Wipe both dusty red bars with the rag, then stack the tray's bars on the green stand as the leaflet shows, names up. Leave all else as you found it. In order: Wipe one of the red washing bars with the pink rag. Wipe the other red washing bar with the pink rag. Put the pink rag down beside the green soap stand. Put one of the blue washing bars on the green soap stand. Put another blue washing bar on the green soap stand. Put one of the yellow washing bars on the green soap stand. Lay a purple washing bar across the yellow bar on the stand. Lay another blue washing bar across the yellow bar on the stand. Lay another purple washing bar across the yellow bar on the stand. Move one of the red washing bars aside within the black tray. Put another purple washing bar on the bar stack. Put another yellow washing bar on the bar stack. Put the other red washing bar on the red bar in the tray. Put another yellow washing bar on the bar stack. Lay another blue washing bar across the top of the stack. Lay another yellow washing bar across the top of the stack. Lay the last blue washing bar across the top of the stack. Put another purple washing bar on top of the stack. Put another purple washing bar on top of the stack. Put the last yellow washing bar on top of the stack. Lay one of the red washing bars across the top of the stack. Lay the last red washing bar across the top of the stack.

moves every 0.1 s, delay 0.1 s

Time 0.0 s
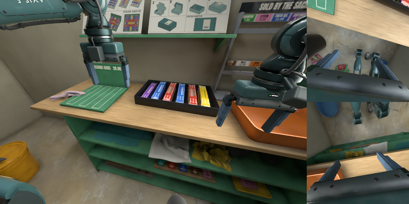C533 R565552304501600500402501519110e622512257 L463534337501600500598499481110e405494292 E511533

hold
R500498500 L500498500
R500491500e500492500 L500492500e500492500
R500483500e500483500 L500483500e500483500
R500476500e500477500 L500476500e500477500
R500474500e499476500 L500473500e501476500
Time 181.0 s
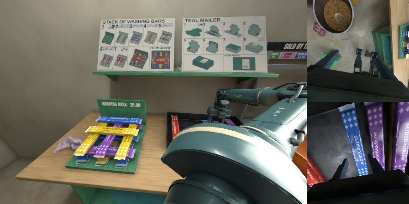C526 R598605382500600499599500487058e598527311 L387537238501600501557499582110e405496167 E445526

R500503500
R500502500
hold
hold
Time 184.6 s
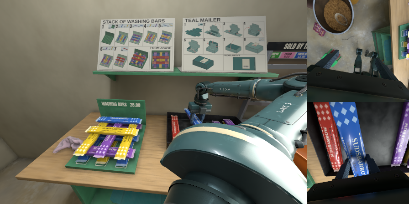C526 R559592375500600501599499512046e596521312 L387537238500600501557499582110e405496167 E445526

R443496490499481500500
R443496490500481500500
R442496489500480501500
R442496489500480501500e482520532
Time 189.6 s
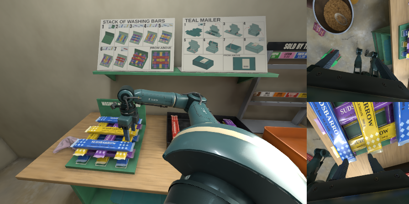C526 R479590350500600500529500596058e553549352 L387537238501600501557499582110e405496167 E445526

R557503512499518500500
R558504512499518499500
R557504512500518499500
R557504512500518499500
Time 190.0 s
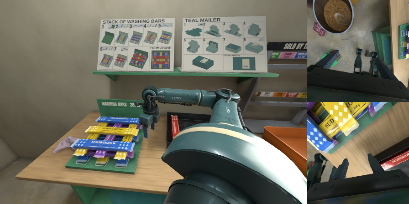C526 R503592355500600500553500585058e577540340 L387537238501600501557499582110e405496167 E445526

R558504512500518500500e541479459
R558504512500518500500e536483458
R557504512500518500500
R557503513500518499500
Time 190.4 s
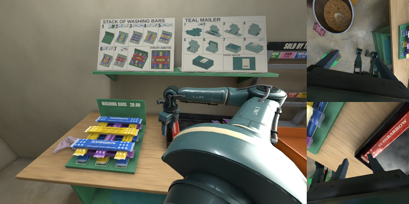C526 R527594360499600500573501568058e592532323 L387537238501600501557499582110e405496167 E445526

R557504513500518499500
R557504513500518500500
R558504513500518500500e514494469
R558504512501518499500e511498474
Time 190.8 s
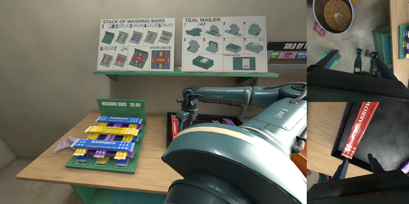C526 R551595365499600500588501547058e599527309 L387537238501600501557499582110e405496167 E445526

R557504512501518499500e508499479
R557504513500518499500e506499483
R558504513500518500500
R558504512500518500500
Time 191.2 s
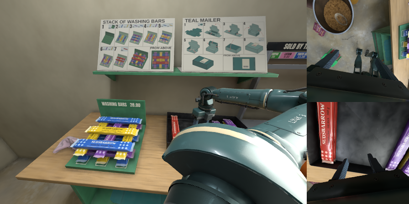C526 R574597370499600500597501522058e602527301 L387537238501600501557499582110e405496167 E445526

R558504512500518499500
R558504512500518499500
R557504512500516499500e500507505
R555505512501514499500e500511508
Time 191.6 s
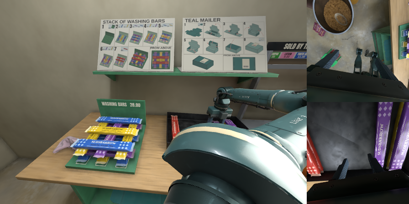C526 R598599375499600500600501497058e602528301 L387537238501600501557499582110e405496167 E445526

R550507511501511499500e499512511
R543509509500506499500
R530511507500502499500
R516513504
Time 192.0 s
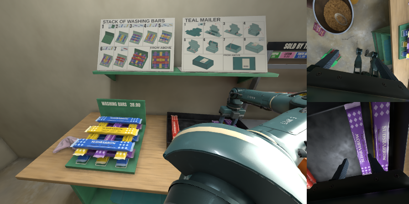C526 R616603378499600500599501487058e601533306 L387536238501600501557499582110e405496167 E445526

R506512502
R502508501500500500500
R500504500
R499502500
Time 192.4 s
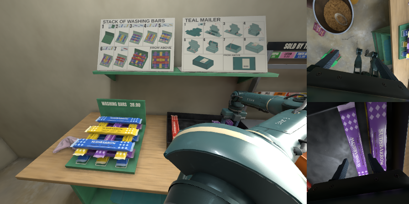C526 R618606379499600500599501487058e601534307 L387536238501600501557499582110e405496167 E445526

R499502500
R500501500
hold
hold
R501506500
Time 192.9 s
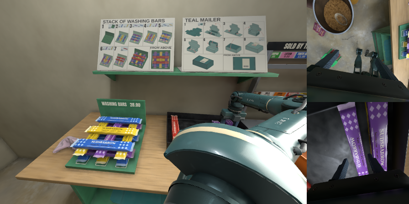C526 R617607379500600500599500487058e601535307 L387537238501600501557499582110e405496167 E445526

R501515500
R500526501
R500532500
R500530500
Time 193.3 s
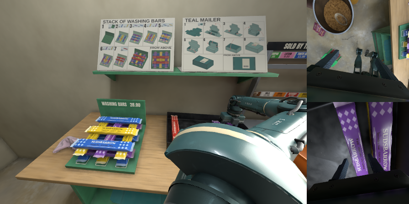C526 R618616379500600500599500487058e601538309 L387537238501600501557499582110e405496167 E445526

R500522500e499511503
R500511500e500508500
hold
R500500500
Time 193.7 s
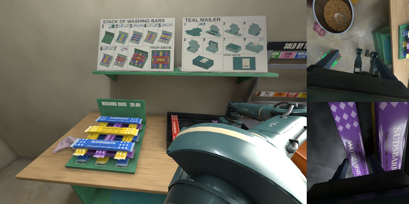C526 R618622379500600500599500487058e601542310 L387537238500600501557499582110e405496167 E445526

hold
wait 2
R500500500500500499460
R500500500500500499460
R500500500500500500460
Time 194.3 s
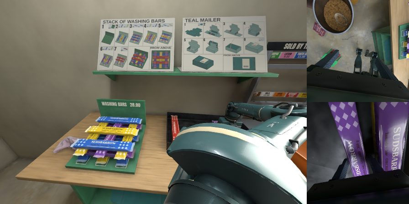C526 R618622379501600500599499486049e601541310 L387537238501600501557499582110e405496167 E445526

R500500500500500500490
R500500500500500500490
R500500500500500500490
R500496500
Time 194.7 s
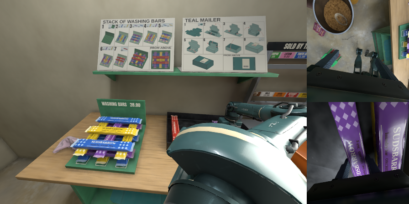C526 R618622379501600500599499486046e601541310 L387537238501600501557499582110e405496167 E445526

R500490500
R500478500
R500464500
R497454499
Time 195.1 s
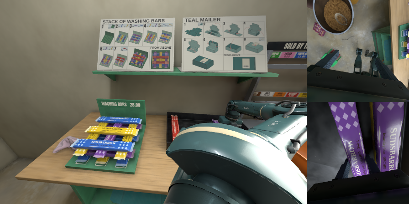C526 R618616379500600500599500486046e601537308 L387537238500600501557499582110e405496167 E445526

R492454499
R480460497e502483488
R464470495
R451479493
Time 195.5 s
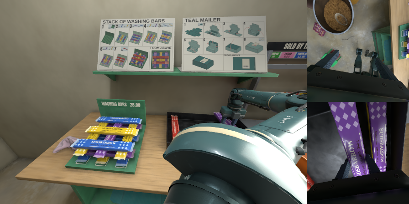C526 R612599378501600500599499486046e602530304 L387537238500600501557499582110e405496167 E445526

R444487491500500501500
R442491491
R442493491e499495499
R441493491500499501500
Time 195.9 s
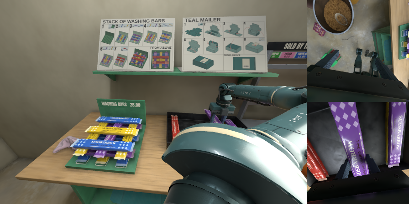C526 R590594375501600500599499486046e601525301 L387537238500600501557499582110e405496167 E445526

R441493491
R441493491
R442493491
R442493491e493503520
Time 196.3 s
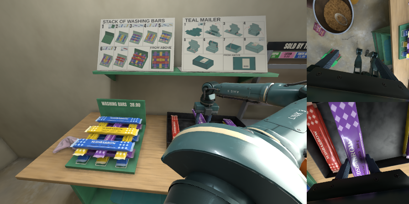C526 R566591371501600500599499487046e599522306 L387536238500600501557499582110e405496167 E445526

R442492491500499501500
R442492491
R443493491
R442493491
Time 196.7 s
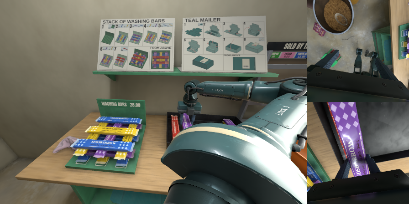C526 R542588367501600501599499488046e594525317 L387537238500600501557499582110e405496167 E445526

R442493491
R442494490499499501500
R443495491
R442496492
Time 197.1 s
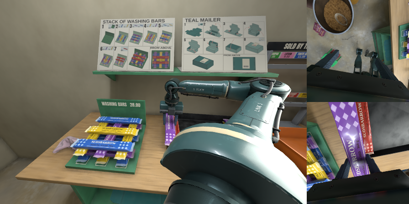C526 R518586364501600500599499488046e583532333 L387537238500600501557499582110e405496167 E445526

R442497493
R442498495
R442499498e443535532
R441499502e439529526
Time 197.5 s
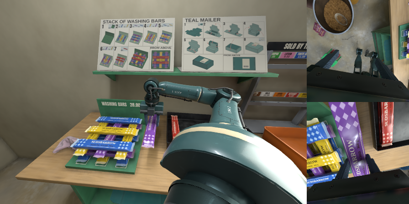C526 R494585361501600500599499488046e563547349 L387537238500600501557499582110e405496167 E445526

R440499504
R441500504500499501500e439515514
R442500505e445503509
R442499507501499500500e446495505
